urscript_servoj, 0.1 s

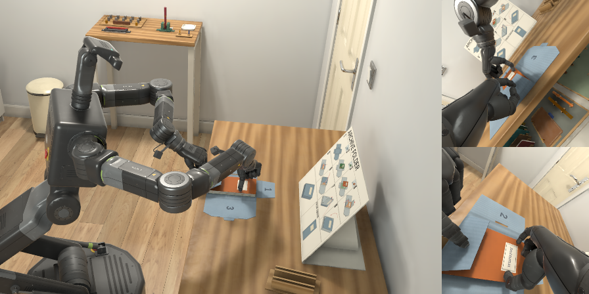R joints 108 53 -95 87 106 -54 -23, 606 -233 25, 1 -1 -100, 62 79 0, 42, tips 15 8 119, 15 87 120, 7 43 75, -10 40 66, -21 39 60. L joints 102 3 -91 109 39 -80 69, 466 -150 27, 27 1 -96, -77 61 -21, 0, tips 33 -78 95, 29 -111 121, 5 -40 64, -10 -38 59, -22 -38 55. Torso joints 143. Base. Camera 10 -1590 1098, 29 80 -53, 95 -32 5
servoj([1.8868, 0.9212, -1.6573, 1.5109, 1.8448, -0.9464, -0.3935]) # right
rq_move(142) # right
set_thumb([0.015, 0.008, 0.119]) # right
set_index([0.015, 0.087, 0.120]) # right
set_middle([0.007, 0.043, 0.075]) # right
set_ring([-0.010, 0.040, 0.066]) # right
set_little([-0.021, 0.039, 0.060]) # right
servoj([1.7737, 0.0557, -1.5849, 1.8961, 0.6805, -1.4026, 1.2080]) # left
rq_move(255) # left
set_thumb([0.033, -0.078, 0.095]) # left
set_index([0.029, -0.111, 0.121]) # left
set_middle([0.005, -0.040, 0.064]) # left
set_ring([-0.010, -0.038, 0.059]) # left
set_little([-0.022, -0.038, 0.055]) # left
set_torso([0.143])
set_base([0.000, 0.000, 0.0000])

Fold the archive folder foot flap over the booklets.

servoj([1.8751, 0.9222, -1.6597, 1.5105, 1.8469, -0.9373, -0.4015]) # right
rq_move(146) # right
set_thumb([0.014, 0.009, 0.119]) # right
set_index([0.015, 0.087, 0.121]) # right
set_ring([-0.010, 0.040, 0.067]) # right
servoj([1.7691, 0.0488, -1.6052, 1.8550, 0.6715, -1.3659, 1.2017]) # left
set_index([0.029, -0.113, 0.120]) # left
set_ring([-0.010, -0.037, 0.060]) # left
set_little([-0.022, -0.037, 0.055]) # left
